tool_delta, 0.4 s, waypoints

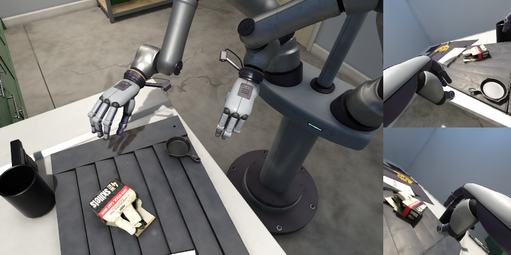R -215 591 478, -30 78 -55, -38 -63 -68, 50, tips 17 18 137, 25 84 138, 6 84 138, -15 86 134. L 92 587 488, -25 96 -14, 25 20 95, 20, tips 17 -33 137, 24 -70 138, 5 -70 138, -11 -31 88. Camera 745, 1 77 64, 100 -1 0

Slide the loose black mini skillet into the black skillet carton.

R500501501500500500501t500500500i500500500m500500500r500500500 L538531563502493554499t500500500i500500500m500500500r500499500
